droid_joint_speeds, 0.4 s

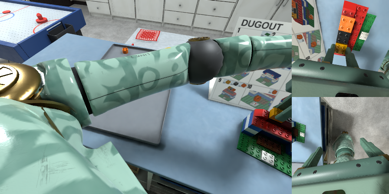R joints 156 75 -97 129 -113 149 -141, 339 -323 296, 0 0 -100, -63 -78 0, 110. L joints 100 -9 -67 45 113 -128 22, 626 -37 114, 0 0 -100, -96 -28 0, 30. Torso joints 179. Base. Head 50 51. Camera 191 58 444, 41 48 -78, 76 -65 0

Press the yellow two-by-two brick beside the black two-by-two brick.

[0.00, 0.00, 0.00, -0.01, 0.00, 0.00, 0.00, 0.00, -0.04, -0.01, -0.01, -0.03, -0.07, 0.06, -0.06, 0.81, -0.001, 0.000, 0.000, 0.000, 0.00, 0.00]
